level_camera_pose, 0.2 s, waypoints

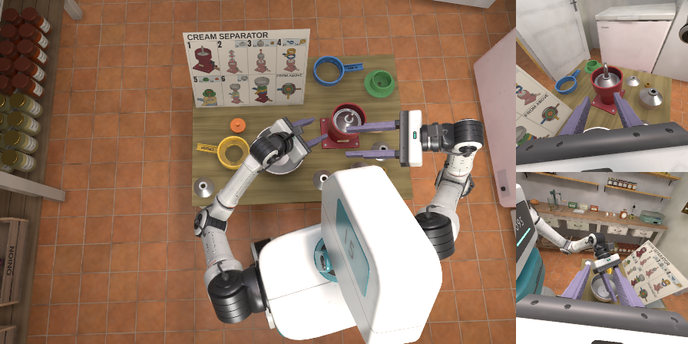R 239 859 280, -89 45 9, 9 -1 100, 56. L 185 1049 385, 67 59 45, 57 0 -82, 56. Base. Camera 1979, 0 97 23, 100 0 0
R560715320411545509509499600056 L546762346567559545557500418056 B500500500

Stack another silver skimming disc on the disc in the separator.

R559728321414550507507498600056 L534764341561560552565500424056
